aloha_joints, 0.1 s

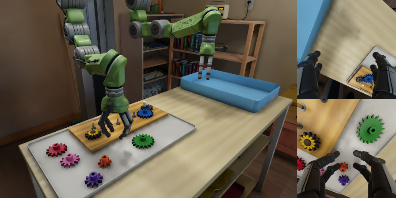R joints 9 12 36 55 133 127 88, 570 -285 867, 2 -3 -100, 80 60 0, 33, tips 18 -24 147, 18 25 146, -18 24 147, -18 -24 146. L joints 5 4 79 26 126 140 -116, 566 239 995, 0 0 -100, 55 -84 0, 126, tips 18 74 147, 18 -74 147, -18 -74 147, -18 74 147. Torso joints 749. Camera 1119 -601 1279, -69 59 -41, 65 76 1
[0.086, 0.073, 1.376, 0.455, 2.201, 2.441, -2.019, 1.00, 0.018, 0.074, 0.147, 0.018, -0.074, 0.147, -0.018, -0.074, 0.147, -0.018, 0.074, 0.147, 0.164, 0.211, 0.626, 0.965, 2.324, 2.223, 1.542, 0.26, 0.018, -0.024, 0.147, 0.018, 0.025, 0.146, -0.018, 0.024, 0.147, -0.018, -0.024, 0.146, 0.749]

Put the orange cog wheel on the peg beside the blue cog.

[0.086, 0.073, 1.377, 0.454, 2.200, 2.442, -2.020, 1.00, 0.018, 0.074, 0.147, 0.018, -0.074, 0.147, -0.018, -0.074, 0.147, -0.018, 0.074, 0.147, 0.249, 0.388, 0.513, 0.837, 2.389, 2.136, 1.544, 0.26, 0.018, -0.024, 0.146, 0.018, 0.024, 0.146, -0.018, 0.024, 0.147, -0.018, -0.024, 0.146, 0.749]
